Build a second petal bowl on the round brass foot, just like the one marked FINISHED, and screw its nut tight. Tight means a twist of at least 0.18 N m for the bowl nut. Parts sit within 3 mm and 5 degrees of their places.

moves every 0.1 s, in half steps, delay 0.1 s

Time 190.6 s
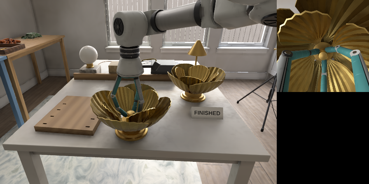C525 R493585388500600500459500409022t500484698i516504698m485512699e552492329

hold
Rt500508498i485502496m510488496
R495500503t500501500i497500500m502498500
Rt500499500i501500500m499500500
Rt500499500i501501500m498500500
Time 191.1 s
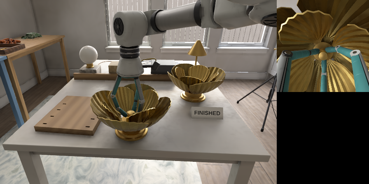C525 R493585388500600500459500409024t500483699i518504699m485513699e552492329

Rt500499499i500502499m498500499
Rt500498500i501502500m498501500
Rt500491500i506507500m493503500
Rt500486501i512512500m488505501
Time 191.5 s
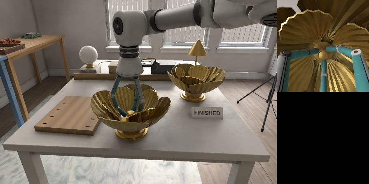C525 R493585388500600500459500409029t500480698i520506699m482514699e552492329

Rt500486501i511511501m488504501
hold
hold
Rt500499500
